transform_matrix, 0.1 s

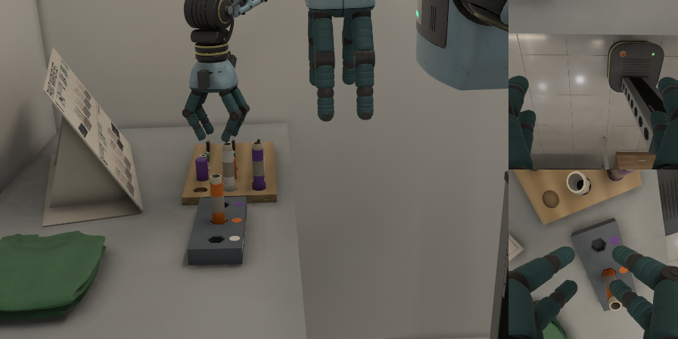R 465 -149 169, 0 1 -100, -94 34 1, 33, tips 18 -24 131, 19 25 131, -19 24 131, -19 -24 131. L 292 361 377, 0 0 -100, 0 -100 0, 112, tips 19 66 131, 19 -66 131, -19 -66 131, -19 66 131. Base. Camera 362 1048 560, 3 -93 -37, -100 -2 -4
right matrix: -0.340 -0.940 -0.005 0.465 -0.940 0.340 0.012 -0.149 -0.010 0.008 -1.000 0.169; gripper: 0.033; thumb: 0.018 -0.024 0.131; index: 0.019 0.025 0.131; middle: -0.019 0.024 0.131; ring: -0.019 -0.024 0.131
left matrix: 1.000 0.000 -0.002 0.292 0.000 -1.000 -0.002 0.361 -0.002 0.002 -1.000 0.377; gripper: 0.112; thumb: 0.019 0.066 0.131; index: 0.019 -0.066 0.131; middle: -0.019 -0.066 0.131; ring: -0.019 0.066 0.131
base: 0.000 0.000 0.000

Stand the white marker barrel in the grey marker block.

right matrix: -0.345 -0.938 -0.001 0.461 -0.938 0.345 0.003 -0.200 -0.003 0.002 -1.000 0.151; thumb: 0.018 -0.024 0.132; middle: -0.019 0.023 0.131
base: 0.000 0.000 -0.001
